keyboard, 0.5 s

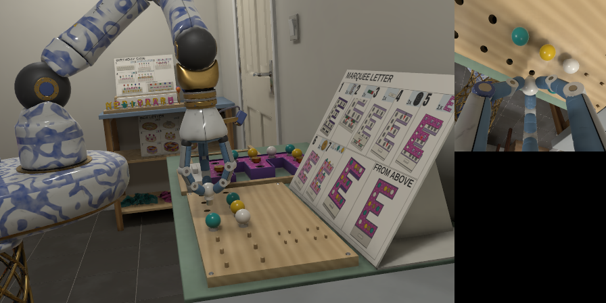R -53 239 809, 1 100 0, 14 0 -99, 19, tips 0 -18 145, 15 9 145, -15 9 145. Base. Camera 304, -2 21 98, 100 7 0

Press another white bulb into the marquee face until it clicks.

> a1 r12 w105 x15 thumb 0 4 -3 index -7 -4 -5 middle 6 -4 -5
